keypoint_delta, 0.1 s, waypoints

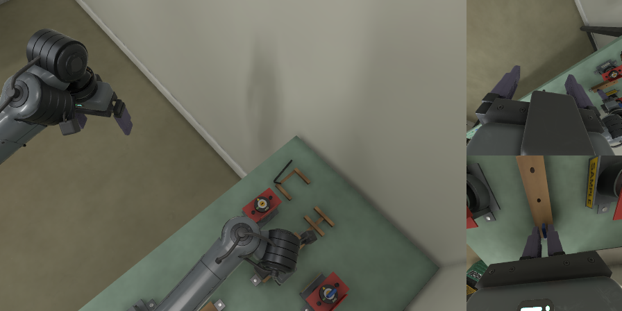R 86 853 113, 0 100 0, 64 0 -76, 17. L -283 616 378, 0 100 0, 99 0 -15, 94. Base. Camera 910, 0 90 44, 100 0 0

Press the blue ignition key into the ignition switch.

R500504499498501503504500496 L500500500501500499501500499 B500500500
